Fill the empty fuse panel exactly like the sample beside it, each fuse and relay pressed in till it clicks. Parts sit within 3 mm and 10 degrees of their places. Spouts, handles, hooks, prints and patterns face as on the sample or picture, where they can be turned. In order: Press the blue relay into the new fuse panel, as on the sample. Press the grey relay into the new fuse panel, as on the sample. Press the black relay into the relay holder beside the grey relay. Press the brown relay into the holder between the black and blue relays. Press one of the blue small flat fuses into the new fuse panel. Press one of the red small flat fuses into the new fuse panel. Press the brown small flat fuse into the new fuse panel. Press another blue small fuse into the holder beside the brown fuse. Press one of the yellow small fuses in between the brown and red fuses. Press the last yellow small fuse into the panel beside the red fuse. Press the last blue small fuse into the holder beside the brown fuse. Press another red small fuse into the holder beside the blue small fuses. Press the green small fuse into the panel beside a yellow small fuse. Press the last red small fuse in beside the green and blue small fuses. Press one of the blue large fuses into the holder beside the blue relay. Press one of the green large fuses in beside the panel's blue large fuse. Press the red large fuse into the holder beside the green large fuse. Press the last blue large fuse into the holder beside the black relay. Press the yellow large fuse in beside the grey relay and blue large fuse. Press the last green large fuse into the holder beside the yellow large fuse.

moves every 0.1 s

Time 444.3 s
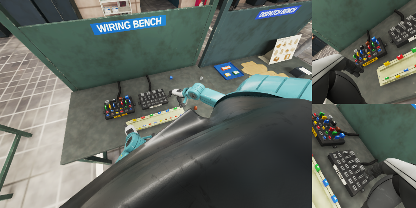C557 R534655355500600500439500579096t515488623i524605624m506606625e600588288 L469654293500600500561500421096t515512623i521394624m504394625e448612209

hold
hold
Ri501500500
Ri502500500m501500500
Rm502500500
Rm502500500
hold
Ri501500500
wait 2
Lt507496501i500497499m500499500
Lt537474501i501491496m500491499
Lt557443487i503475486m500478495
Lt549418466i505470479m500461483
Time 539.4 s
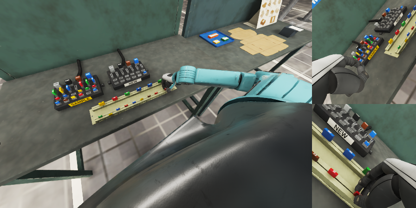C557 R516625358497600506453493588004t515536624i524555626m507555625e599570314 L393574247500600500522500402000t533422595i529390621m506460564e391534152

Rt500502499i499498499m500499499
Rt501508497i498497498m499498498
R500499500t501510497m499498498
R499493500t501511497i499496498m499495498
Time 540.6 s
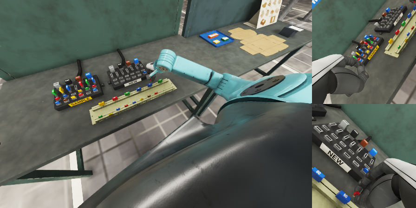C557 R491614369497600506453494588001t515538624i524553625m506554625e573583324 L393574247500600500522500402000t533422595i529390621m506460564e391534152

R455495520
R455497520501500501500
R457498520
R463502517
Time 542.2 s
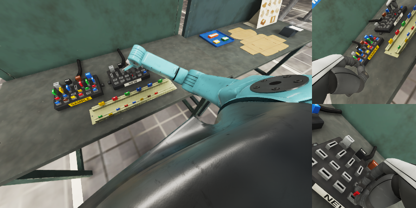C557 R463617382499600507453493588001t515538624i524553625m506554625e542583329 L393574247500600500522500402000t533422595i529390621m506460564e391534152

R500506500
R501505499
hold
hold
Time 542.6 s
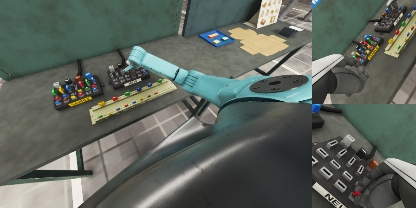C557 R463618382499600508453492588000t515538624i524553625m506554625e542583329 L393574247500600500522500402000t533422595i529390621m506460564e391534152

R501507500t502515494i498493497m499492496
R501511499t503525489i497488494m499488493
R502514499t504530485i496485493m499485492
R502516499
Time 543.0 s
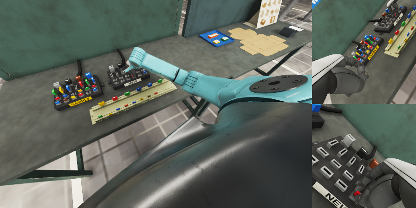C557 R463619382498600508453492588000t514539623i525553625m505554625e542584329 L393574247500600500522500402000t533422595i529390621m506460564e391534152

hold
R502513499
R502512500
hold
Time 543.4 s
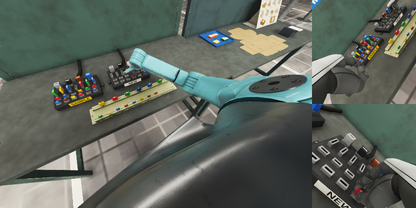C557 R463619382498600508454492588000t516543622i526556626m503545621e543584328 L393574248500600500522500402000t533422595i529390621m506460564e391535152

R501511501t503523489i494484493m502496497
R501507501t502517492i495486494m502499499
R501502500t501514495i496488495m502500500
R498498500t499510497i497488496m501500500
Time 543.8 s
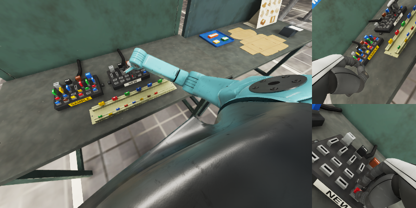C557 R464619382498600508454492588000t518543622i526557626m506546622e543584328 L393574247500600500522500402000t533422595i529390621m506460564e391534152

R498493500t498508497i496489496
R497489499t498508497m500501500
R497487500t498507497i497490496
R497487500i498489497m500499500
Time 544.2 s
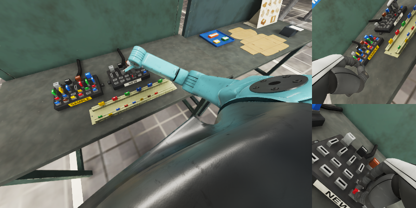C557 R464618381500600507454494588000t518542623i525557626m506547622e542583328 L393574247500600500522500402000t533422595i529390621m506460564e391534151

Ri498490497
Rt498505499i498492498m500499500
Rt498504499i498494498m500501500
Rt498504499
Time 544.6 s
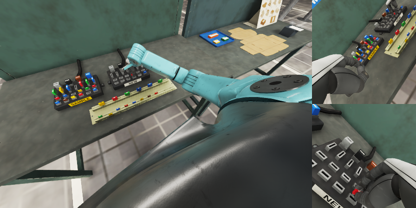C557 R463615381499600507453493588000t517542623i525556627m506548623e542583329 L393574247500600500522500402000t533422595i529390621m506460564e391534152

hold
R501497499i498495498
R503491499
R512488496500500501500
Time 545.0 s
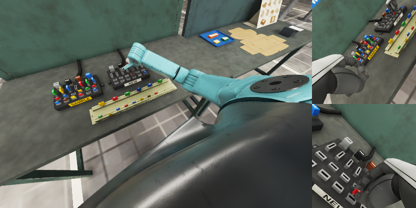C557 R464613381499600507453493588000t517542623i525556626m506549623e543582329 L393574247500600500522500402000t533422595i529390621m506460564e391534152

R527490491501500502500
R540495486502500502500
R546499483502500502500i498494498m500499499
R548502482501499502500t499505498m500498499
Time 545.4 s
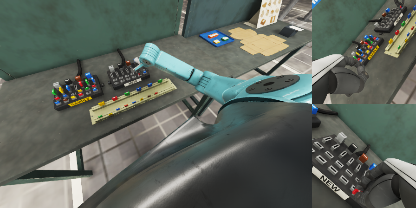C557 R479610376496599510454489588000t517542623i525556626m506549623e560584327 L393574247500600500522500402000t533422595i529390621m506460564e391534152

R549504482501499502500t499506498i498493498e560491487
R549506482501500503500m500498499
R549507482501500503500
R549508483501500502500t499506498m500497499
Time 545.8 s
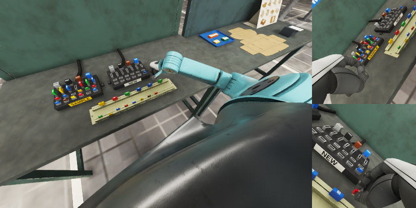C557 R500613368491599512454485587000t517542623i525556627m506548623e586578320 L393574247500600500522500402000t533422595i529390621m506460564e391534152

R548509483502500502500t499505498m500498499e554455483
R543511484502499502500t498503499i498494498e545444489
R535513487501499502500m500499499
R524514490t498504499
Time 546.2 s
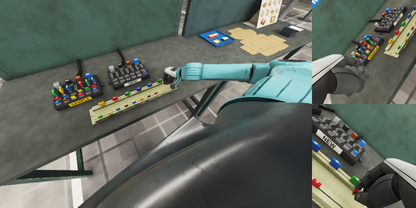C557 R518617362487598515453480586000t517542623i525556627m506548623e605557315 L393574247500600500522500402000t533422595i529390621m506460564e391534152

R513514494
R505512498
hold
hold
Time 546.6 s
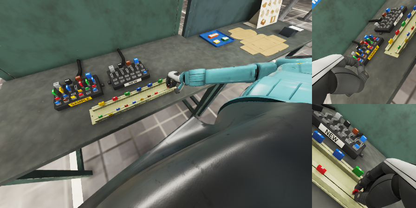C557 R521621360487598515453481586000t517542623i525556627m506548622e606555314 L393574247500600500522500402000t533422595i529390621m506460564e391534152

hold
R501502499500498501500
R502503498499497502500
R501503499
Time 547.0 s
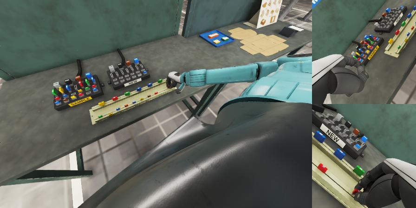C557 R522622360486598514452481585000t517542624i525556627m506548622e607554314 L393574247500600500522500402000t533422595i529390621m506460564e391534152

R500502500
R500502500
R501502500
hold
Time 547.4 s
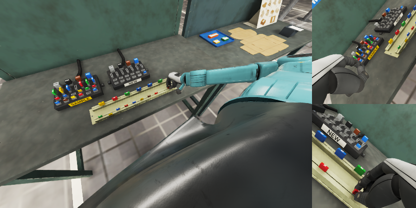C557 R522623360485598514452481585000t517542624i525556627m506548622e607554314 L393574247500600500522500402000t533422595i529390621m506460564e391534152

hold
hold
R500501500
hold
R500502500t499505498i499495498
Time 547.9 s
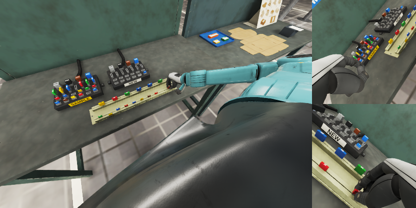C557 R522623360485598514452481585000t517542624i525556627m506548622e607554314 L393574247500600500522500402000t533422595i529390621m506460564e391534152

hold
R500502500
R500502500
hold
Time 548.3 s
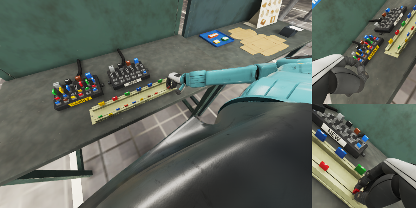C557 R522623360485598514452481585000t517542623i526557626m506548622e607555314 L393574247500600500522500402000t533422595i529390621m506460564e391534152

Rt499506498i498494498m500498499
Rt499507497i498493498
Rm499497499
Rt499506498i498495499m500498499
Rt500502500i499498500m500499500
